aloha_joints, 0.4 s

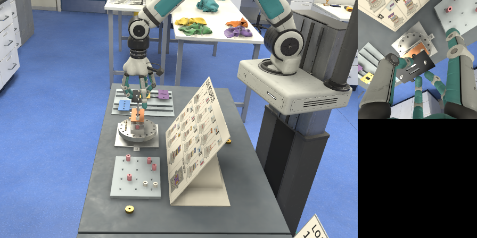R joints 14 30 105 0 45 3, 571 -130 196, 0 0 -100, 95 -31 0, 39, tips 0 -28 146, 92 -30 144, 13 24 146, -13 24 146, -89 -29 145. Torso joints 803. Base. Camera 911 1027 793, -35 -79 -50, -93 37 8
[0.252, 0.527, 1.826, 0.002, 0.787, 0.060, 0.25, 0.000, -0.028, 0.146, 0.092, -0.030, 0.144, 0.013, 0.024, 0.146, -0.013, 0.024, 0.146, -0.089, -0.029, 0.145, 0.803, 0.000, 0.000, 0.000]

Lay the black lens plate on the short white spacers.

[0.252, 0.542, 1.819, 0.002, 0.779, 0.059, 0.15, 0.000, -0.013, 0.139, 0.091, -0.029, 0.145, 0.008, 0.011, 0.140, -0.008, 0.011, 0.140, -0.090, -0.029, 0.145, 0.803, 0.000, 0.000, 0.000]
